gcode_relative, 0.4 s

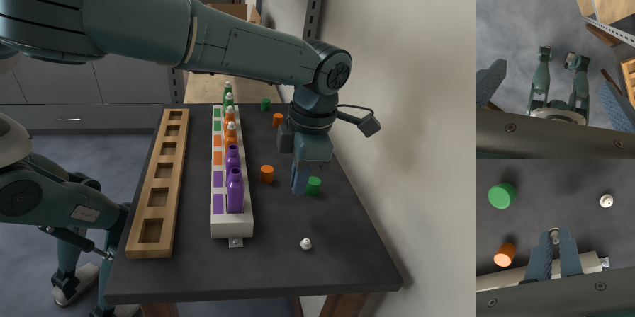R 184 -670 77, 0 0 -100, -81 -58 0, 11. L 398 124 439, 0 0 -100, 0 -100 0, 110. Base. Camera -197 -791 420, 67 44 -60, 56 -83 3

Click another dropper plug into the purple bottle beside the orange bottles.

T1 G91 G1 X-9.8 Y58.4 Z62.2 A0.0 B0.0 C0.0 S6.5
